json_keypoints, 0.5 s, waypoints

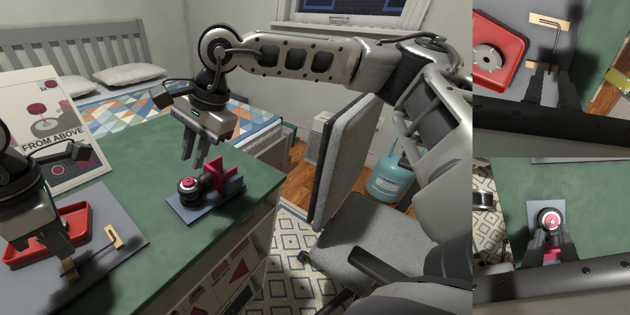R 442 -159 963, 15 28 -95, 91 34 24, 22. L 422 84 904, 0 0 -100, -98 -20 0, 22. Base. Camera 113 -48 1217, 67 -44 -60, -55 -84 0
{"right": {"points": [424.4, -192.5, 1076.7, 423.0, -165.5, 957.9, 460.8, -151.5, 967.9]}, "left": {"points": [422.7, 83.5, 1023.5, 401.5, 79.6, 903.6, 443.0, 88.2, 903.5]}, "base": [0.0, 0.0, 0.000]}

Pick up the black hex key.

{"right": {"points": [394.8, -236.9, 1087.3, 420.8, -184.9, 980.4, 436.5, -156.3, 1006.1]}, "left": {"points": [425.8, 55.5, 1009.7, 404.8, 51.5, 889.7, 446.3, 60.0, 889.6]}, "base": [-0.6, 0.0, 0.000]}
